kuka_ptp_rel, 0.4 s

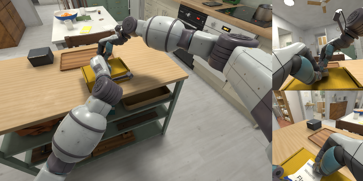R joints 105 41 -79 74 112 -50 4, 877 -116 94, -27 50 -82, 89 46 -1, 0, tips 24 47 153, 24 70 155, 9 55 93. L joints 62 10 -49 111 -30 -72 78, 783 -116 111, 69 -28 -67, -72 -32 -61, 0, tips 21 -47 153, 25 -63 154, 9 -56 78. Torso joints 413. Base. Camera 216 -33 515, 63 -28 -72, -41 -91 0

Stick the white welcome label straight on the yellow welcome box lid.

R: PTP_REL {A1 0.11, A2 0.06, A3 0.03, A4 0.11, A5 -0.03, A6 -0.08, A7 0.13}
R: GRIP(0.3)
R: SET_thumb({thumb_x -1.7, thumb_y -1.4, thumb_z 0.7})
